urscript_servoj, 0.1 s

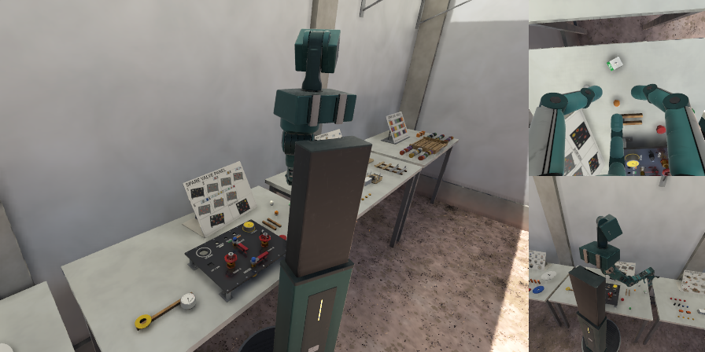R joints 34 39 72 15 -74 159, 563 -288 193, -1 1 -100, -98 20 1, 47, tips 0 -32 152, 27 16 153, -27 16 153. Torso joints 796. Base. Camera -727 491 899, 83 -38 -42, -40 -92 4
servoj([0.5856, 0.6729, 1.2581, 0.2538, -1.2860, 2.7723])
rq_move(174)
set_thumb([0.000, -0.032, 0.152])
set_index([0.027, 0.016, 0.153])
set_middle([-0.027, 0.016, 0.153])
set_torso([0.796])
set_base([0.000, 0.000, 0.0000])

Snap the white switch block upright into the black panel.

servoj([0.5986, 0.7283, 1.1641, 0.2497, -1.2416, 2.7628])
set_thumb([0.000, -0.032, 0.153])
set_index([0.028, 0.016, 0.153])
set_middle([-0.028, 0.016, 0.153])
set_base([0.000, 0.000, -0.0005])
